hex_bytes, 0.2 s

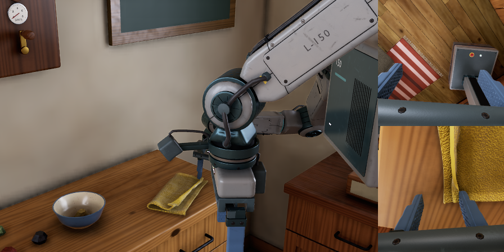R 76 703 1391, -7 100 3, -93 -8 36, 51. L 63 379 561, 0 100 0, -4 0 100, 110. Camera 730, 0 35 94, 100 -1 0

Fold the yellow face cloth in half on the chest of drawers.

80975070D80080080089A800801800800800800000
